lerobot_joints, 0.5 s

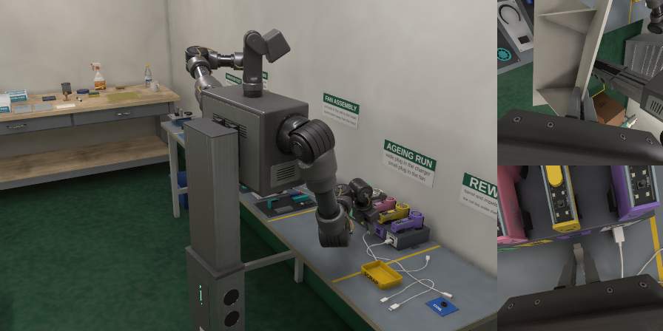R joints 18 1 -39 89 56 -86 -10, 533 -133 848, 34 -5 -94, -13 -99 0, 15. L joints 142 69 -138 116 -83 46 -88, 332 417 1198, -31 -39 -87, -54 -67 50, 3. Torso joints 872. Base. Camera -773 -1149 1782, 53 76 -38, 82 -57 -1
{"right_j1.pos": 17.7, "right_j2.pos": 0.8, "right_j3.pos": -39.0, "right_j4.pos": 88.6, "right_j5.pos": 56.3, "right_j6.pos": -86.3, "right_j7.pos": -10.0, "right_grip.pos": 13, "left_j1.pos": 141.9, "left_j2.pos": 69.0, "left_j3.pos": -137.5, "left_j4.pos": 116.2, "left_j5.pos": -83.3, "left_j6.pos": 45.8, "left_j7.pos": -87.5, "left_grip.pos": 2, "t1.pos": 871.6, "forward.pos": 0.0, "left.pos": 0.0, "turn_left.pos": 0.0}

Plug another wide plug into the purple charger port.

{"right_j1.pos": 17.3, "right_j2.pos": -2.1, "right_j3.pos": -34.5, "right_j4.pos": 85.2, "right_j5.pos": 53.7, "right_j6.pos": -83.1, "right_j7.pos": -10.6, "right_grip.pos": 0, "left_j1.pos": 141.9, "left_j2.pos": 68.9, "left_j3.pos": -137.5, "left_j4.pos": 116.0, "left_j5.pos": -83.4, "left_j6.pos": 46.1, "left_j7.pos": -87.7, "left_grip.pos": 0, "t1.pos": 871.7, "forward.pos": 0.0, "left.pos": 0.0, "turn_left.pos": 0.0}
